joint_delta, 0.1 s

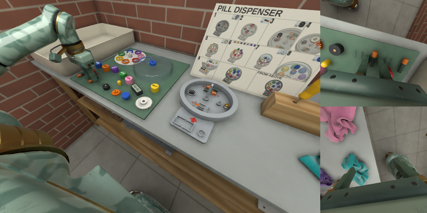R joints 44 140 -23 100 -80 110 -136, 359 -523 218, 0 0 -100, -100 -1 0, 110. L joints 129 95 -97 102 -133 126 -36, 434 546 27, 0 -1 -100, -2 100 -1, 28. Torso joints 127. Base. Head 32 50. Camera 238 41 330, 54 34 -77, 53 -85 0

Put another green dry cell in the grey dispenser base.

L500499501499500501499482
